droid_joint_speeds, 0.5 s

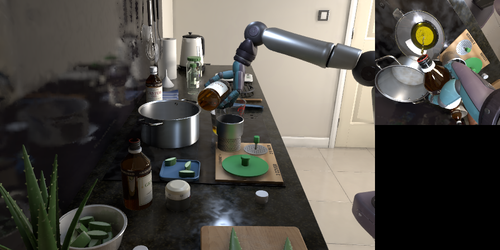R joints 31 24 -15 55 25 82 152, 567 -323 180, 89 -14 -44, -41 21 -89, 55, tips 15 13 124, 21 83 125, 4 84 126, -13 87 122, -27 87 110. Torso joints 479. Base. Camera 900 782 520, -20 -91 -37, -98 22 0

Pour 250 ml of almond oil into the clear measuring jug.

[-0.07, 0.01, -0.03, -0.04, -0.13, 0.02, 0.02, 0.58, 0.000, 0.000, 0.000, 0.000, 0.000, 0.000, 0.000, 0.000, 0.000, 0.000, 0.000, 0.000, 0.000, 0.000, 0.000, 0.000, 0.000, 0.000, 0.000]
